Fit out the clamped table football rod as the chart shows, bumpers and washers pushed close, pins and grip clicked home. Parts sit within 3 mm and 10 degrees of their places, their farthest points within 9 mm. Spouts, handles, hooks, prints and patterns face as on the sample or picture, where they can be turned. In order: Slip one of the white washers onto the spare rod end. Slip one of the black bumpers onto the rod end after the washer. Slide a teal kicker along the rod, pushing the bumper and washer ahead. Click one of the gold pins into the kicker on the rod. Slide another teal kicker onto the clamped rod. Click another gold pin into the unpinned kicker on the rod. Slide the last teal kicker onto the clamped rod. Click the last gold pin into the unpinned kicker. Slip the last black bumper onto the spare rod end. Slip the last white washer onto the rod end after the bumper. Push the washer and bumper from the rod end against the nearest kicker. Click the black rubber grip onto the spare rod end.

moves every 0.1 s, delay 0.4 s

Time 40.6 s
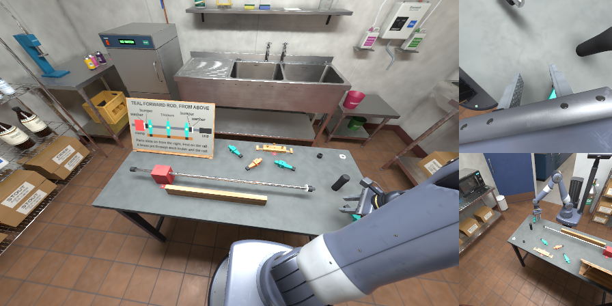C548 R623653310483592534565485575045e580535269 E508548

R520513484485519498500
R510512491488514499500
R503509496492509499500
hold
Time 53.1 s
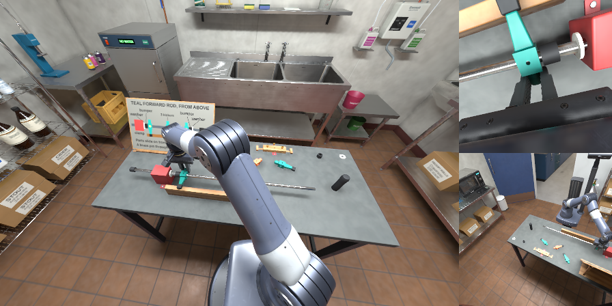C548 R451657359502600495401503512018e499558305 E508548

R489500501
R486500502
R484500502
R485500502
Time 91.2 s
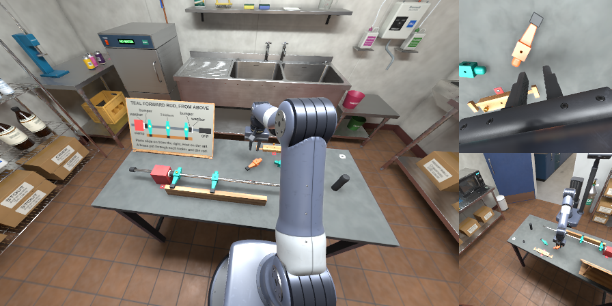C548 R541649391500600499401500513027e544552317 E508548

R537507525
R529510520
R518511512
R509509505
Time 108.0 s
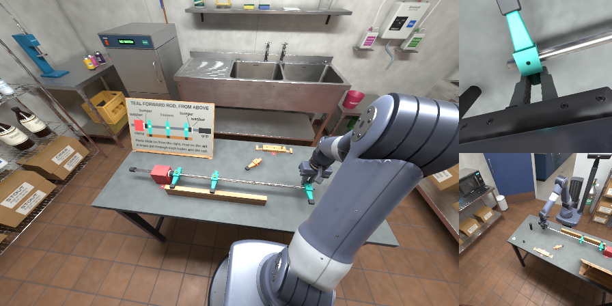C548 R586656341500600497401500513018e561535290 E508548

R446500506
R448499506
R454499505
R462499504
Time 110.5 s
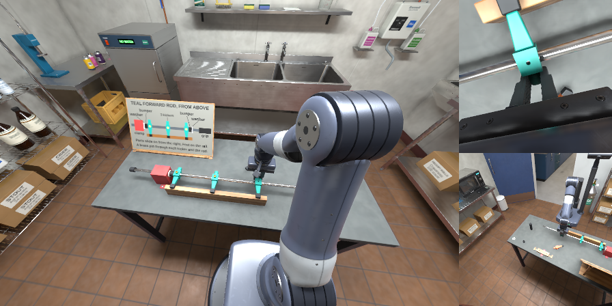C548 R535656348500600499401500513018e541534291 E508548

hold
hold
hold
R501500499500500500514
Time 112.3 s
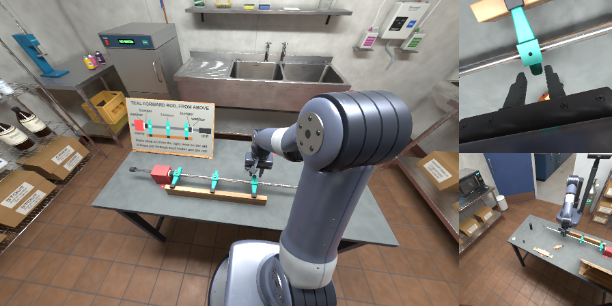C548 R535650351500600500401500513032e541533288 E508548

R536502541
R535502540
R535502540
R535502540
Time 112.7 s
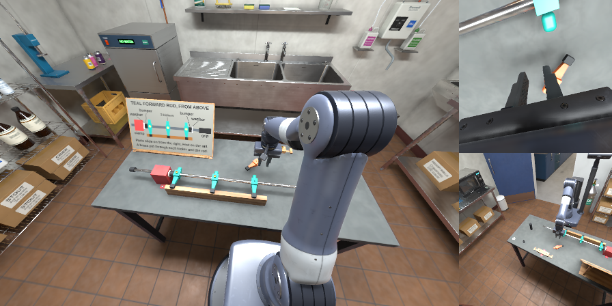C548 R548649367500600500401500513027e546538299 E508548

R535502540
R534502539
R532503538
R528506533
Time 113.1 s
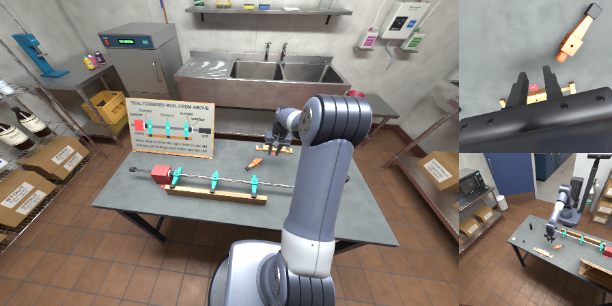C548 R564650384500600500401500513027e553548312 E508548

R522509524
R514510515
R507509507
R502506502
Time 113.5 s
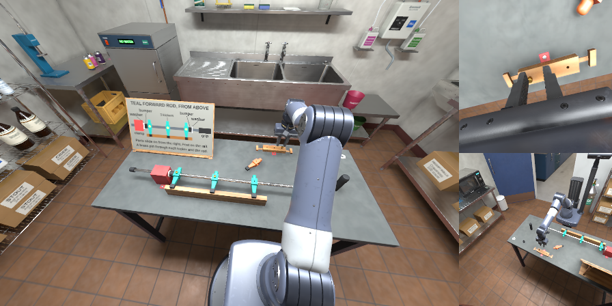C548 R578652400500600499401500513027e560561323 E508548

hold
hold
hold
hold
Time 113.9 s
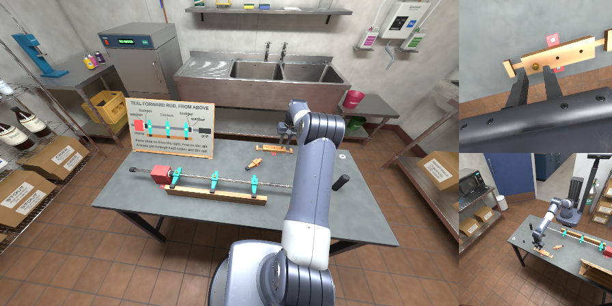C548 R582656405500600500401500513027e562567327 E508548

hold
hold
R499499499
hold
R500499499
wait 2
R500504499
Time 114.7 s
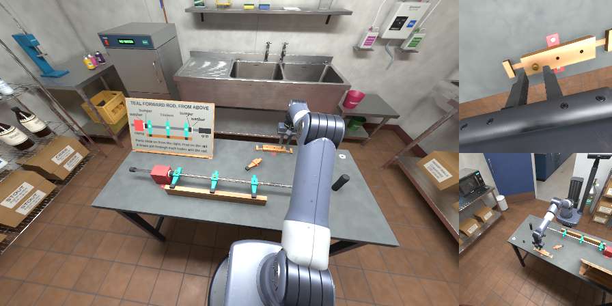C548 R581656405500600500401500513027e562567327 E508548

R500509498
R501514498
R501514499
R500510499
R500505499
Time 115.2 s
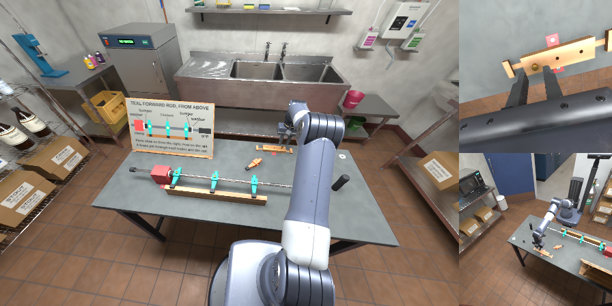C548 R581658405500600500401500513027e562568327 E508548

hold
R500500499
R500499499500500500473
hold
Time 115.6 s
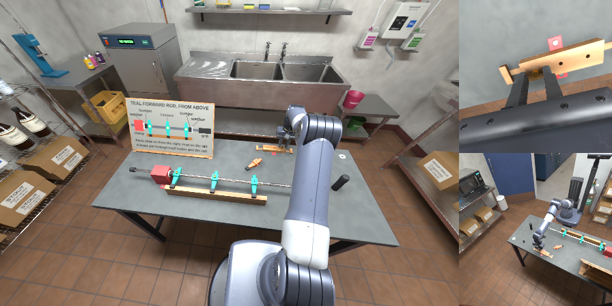C548 R581663404500600500401500513027e562569328 E508548

hold
hold
hold
hold
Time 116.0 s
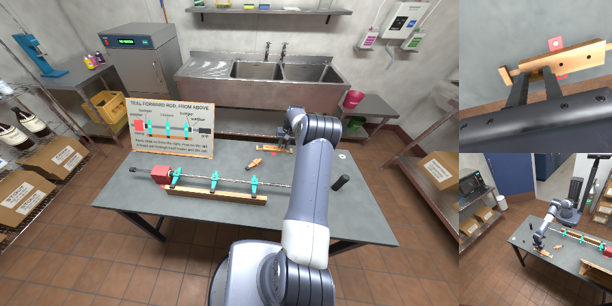C548 R581663404500600500401500513020e562569329 E508548

hold
hold
R500495499
R500490499
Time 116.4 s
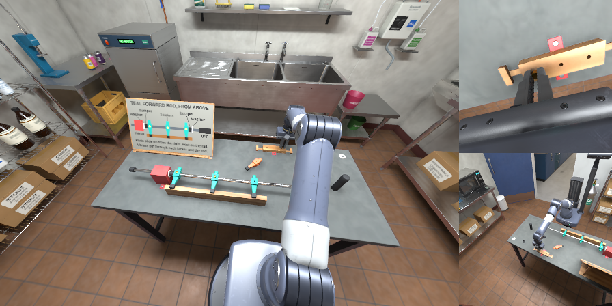C548 R581663404500600500401500513008e562569329 E508548

R499483498
R498478496
R492476489
R485477480
R477481469
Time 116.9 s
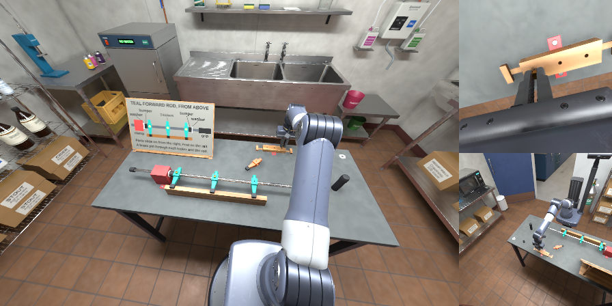C548 R581659404500600500401500513008e562568327 E508548

R472485461
R468487457
R467488456
R466488455
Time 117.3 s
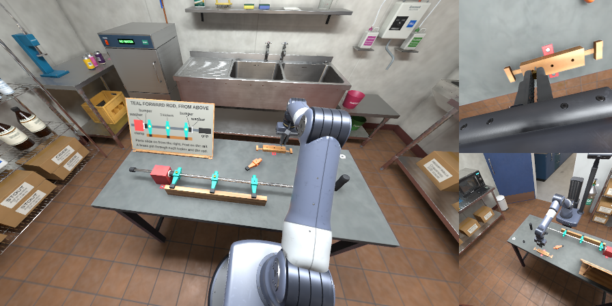C548 R575650396500600500401500513008e558557320 E508548

R467488455
R467488455
R467488456
R467488456
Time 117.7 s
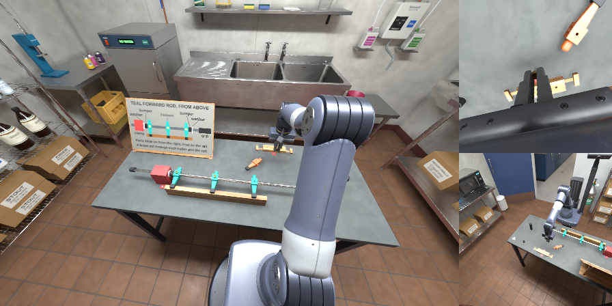C548 R561645378500600500401500513008e551542305 E508548

R468489456
R469490457
R471493461
R478500471
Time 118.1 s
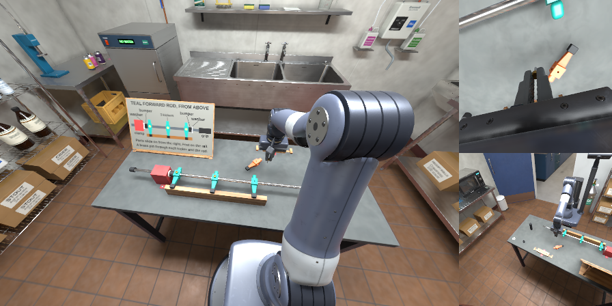C548 R546640359500600501401500513008e545533288 E508548

R486506480
R493510490
R497510496
R500506499
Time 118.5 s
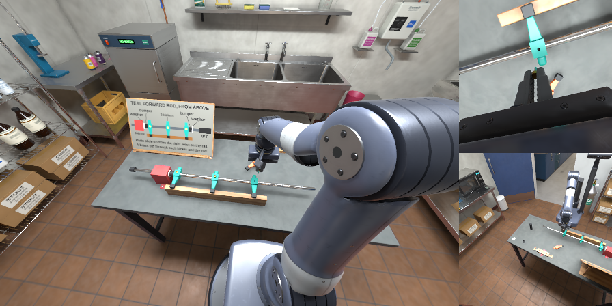C548 R534637344500600500401500513008e542529274 E508548

hold
hold
hold
hold
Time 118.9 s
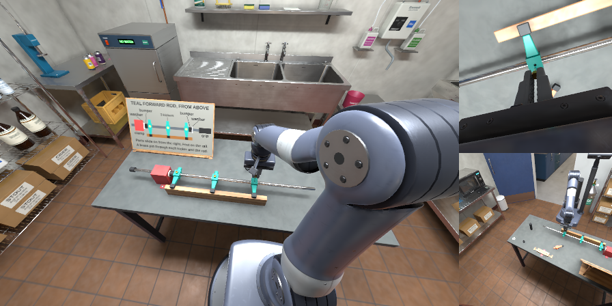C548 R531641341500600500401500513008e541529275 E508548

hold
R501500501
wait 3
R501501500
R501503500
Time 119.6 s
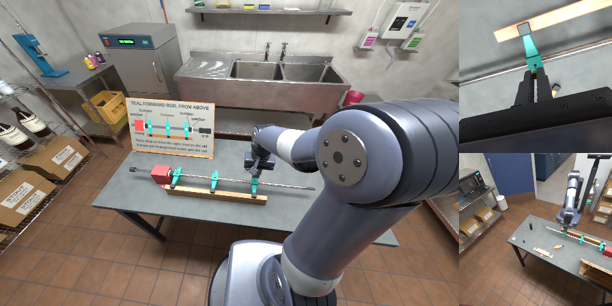C548 R532641341500600500401500513008e541529275 E508548

R501504499500500499500
R501505499
R501505499
R501505500501500500500
R500505500
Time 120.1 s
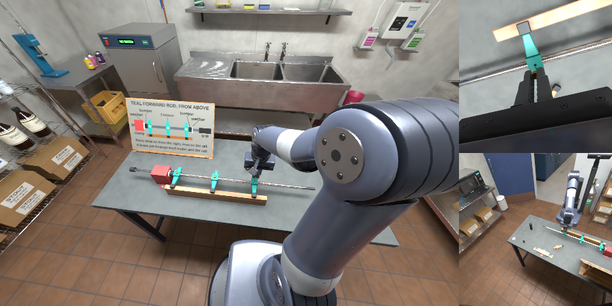C548 R532642341501600500401501513008e541529276 E508548

R500505500
R501505499
R501507499
R501509499
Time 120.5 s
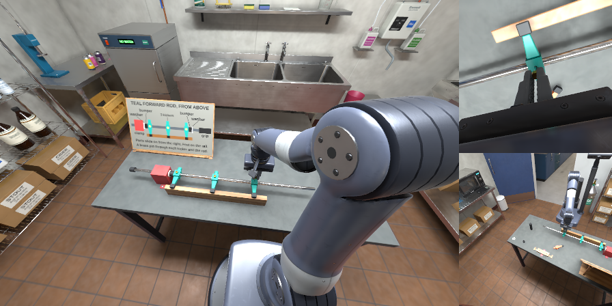C548 R532645341501600501401501513008e541529277 E508548

R501511500
R501511500
R501512500
R501513500
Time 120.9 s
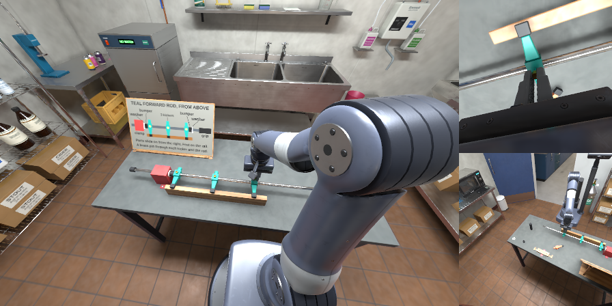C548 R532647341501600501401501513008e541530279 E508548

R501511500
hold
hold
R501506500
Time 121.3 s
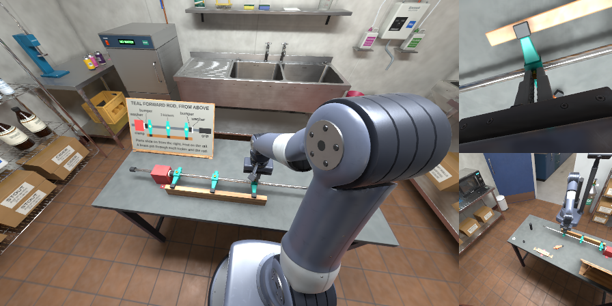C548 R532650341501600501401501513008e540531281 E508548

R501503500
R501501499
R501498499
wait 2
R501498499499500500517
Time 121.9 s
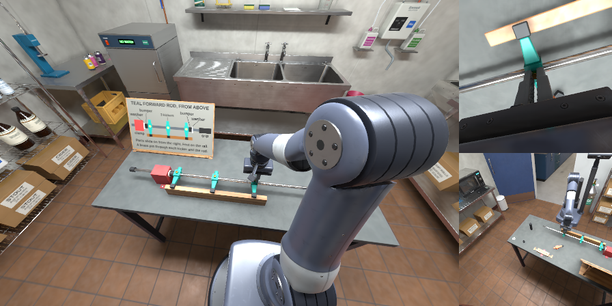C548 R532650341501600501401501513008e540531281 E508548

hold
hold
hold
R500499500
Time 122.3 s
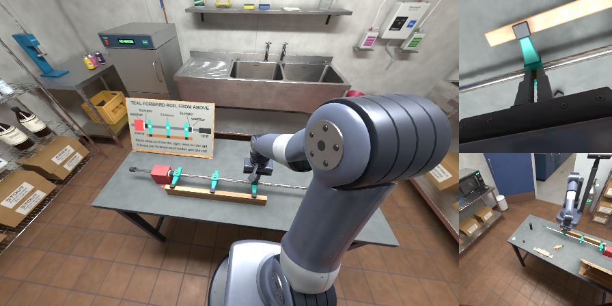C548 R532650341501600500401501513010e540530281 E508548

R501495500
R503492501501501500500
R510489505503504499500
R518489510504507499521
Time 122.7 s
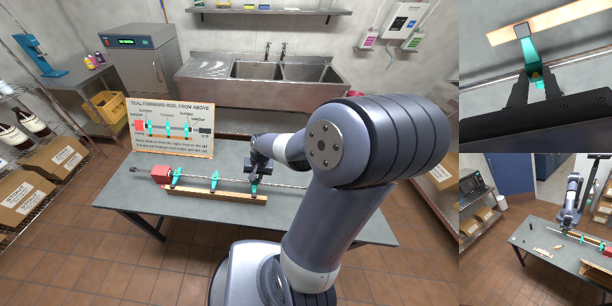C548 R532649341501600500401501513025e540530281 E508548

R530494517506511499500
R541500524508514498500
R548504528510517497500
R550506528511518496500
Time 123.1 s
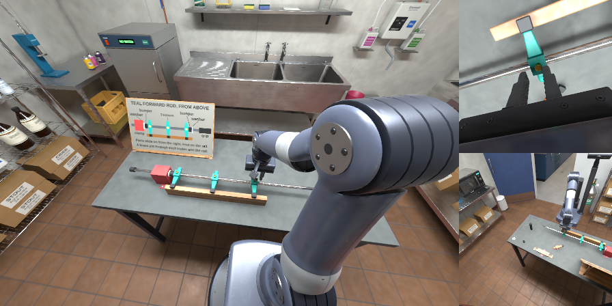C548 R536645343502600503402501519027e542530278 E508548

R551506528510518495500
R552506529510518495500
R553507529510519494500
R553507528510519493500
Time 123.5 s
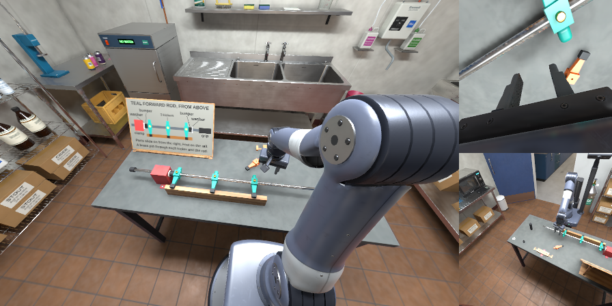C548 R555646354508598516409501541046e546531282 E508548

R553506528509518492500
R553506528508518492500
R553506527508519491500
R553505527507519490500
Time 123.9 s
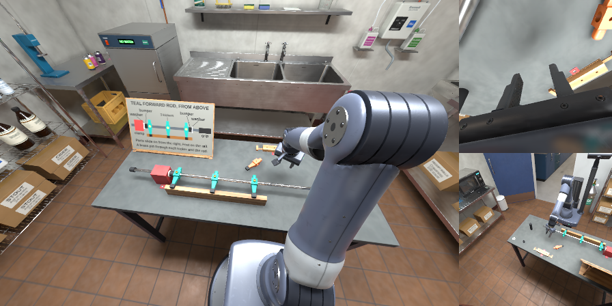C548 R577649366521594525424500565046e552535291 E508548

R553505527507519490500
R553506526506518490500
R552506525505518490500
R548506523505518489500
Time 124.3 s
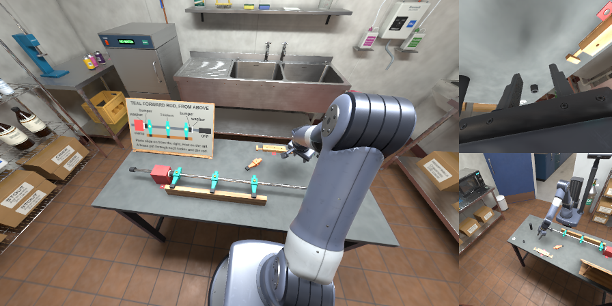C548 R600652378540588526444501583046e559542303 E508548

R539509518504517489500
R530512513503516490500
R516511507502511493500
R507508503502507495500
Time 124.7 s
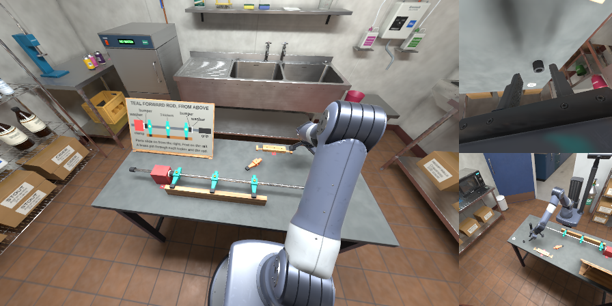C548 R622655388558579519468501595046e566554315 E508548

R502503500501504497500
R500501499
hold
hold
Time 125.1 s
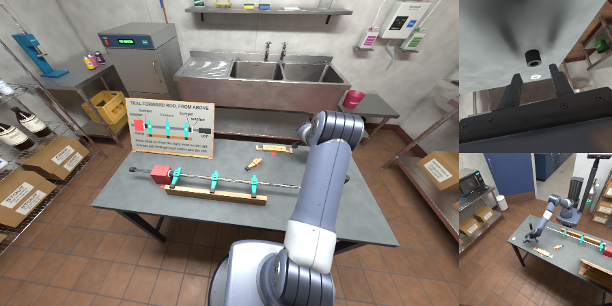C548 R631660392569572510486500599046e568564323 E508548

hold
hold
hold
R500500498
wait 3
R502502499
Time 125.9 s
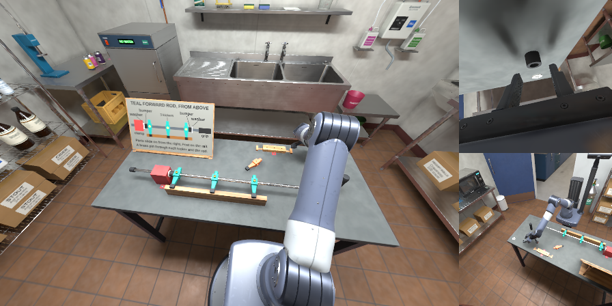C548 R631661392570571509487501599046e568565324 E508548

R504505500
R506510500
R508513500
R508513500
R506510500
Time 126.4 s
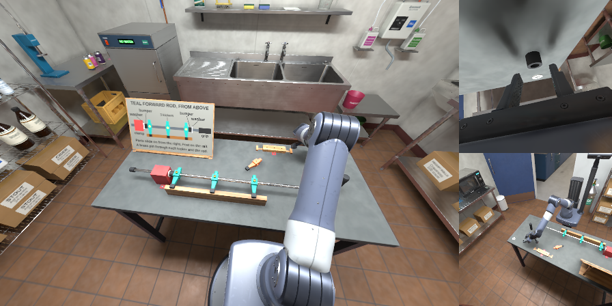C548 R632662392570571509487501599046e569566324 E508548

R503505500
R502501499
R501500499
hold
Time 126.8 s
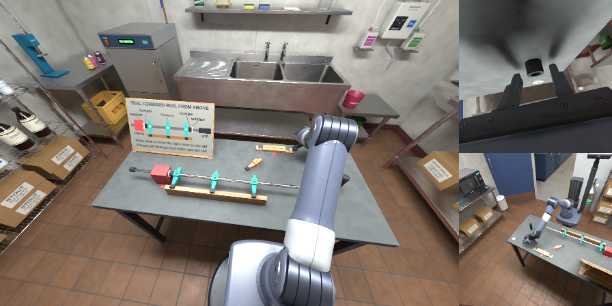C548 R635667392570571509487501599046e571570326 E508548

R500500499500500500460
R499500499500500500460
R500499499500500500460
R500499499
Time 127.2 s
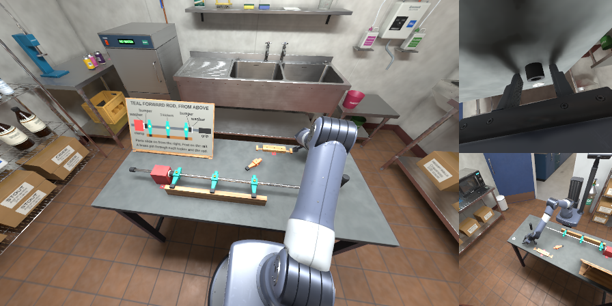C548 R635668392570571509487500599046e571570327 E508548

hold
hold
hold
hold
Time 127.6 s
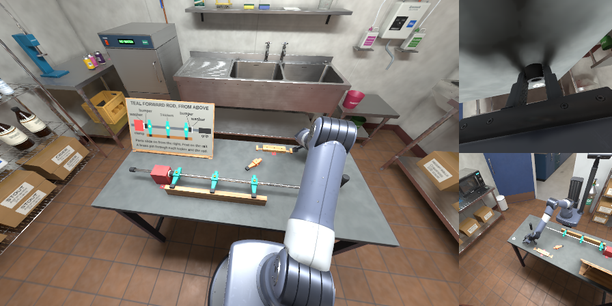C548 R635668392570571509487501599025e571570327 E508548

R500495499
R499490499
R498485495500500503500
R496483490500501507500
R493484481499502513500
R488487471497503519500
